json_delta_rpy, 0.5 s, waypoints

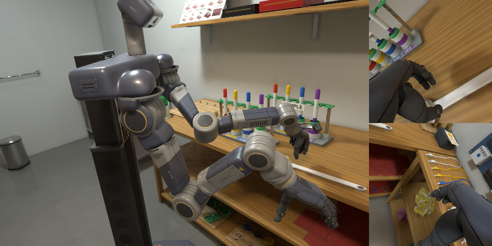R 482 -321 130, 0 0 -100, 100 0 0, 96, tips 15 -12 123, 21 106 124, 4 106 125, -13 107 122, -28 104 102. L 634 104 74, 0 0 -100, -69 -72 0, 38, tips 15 -20 124, 24 -74 125, 6 -73 126, -10 -40 66, -21 -39 60. Base. Camera 259 -825 602, -10 93 -36, 99 7 -9

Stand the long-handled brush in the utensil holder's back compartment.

{"right": {"position": {"x": -0.3, "y": 0.1, "z": -0.1}, "rotation": {"roll": -0.1, "pitch": 0.0, "yaw": 0.0}}, "left": {"position": {"x": -2.9, "y": 1.5, "z": -59.1}, "rotation": {"roll": 0.1, "pitch": 0.1, "yaw": 0.5}, "grip": 0.40, "thumb": {"thumb_x": 0.1, "thumb_y": 0.2, "thumb_z": 0.0}, "middle": {"middle_x": 0.0, "middle_y": -0.1, "middle_z": 0.0}, "ring": {"ring_x": 0.0, "ring_y": -0.1, "ring_z": -0.4}, "little": {"little_x": 0.5, "little_y": -0.1, "little_z": -0.6}}}
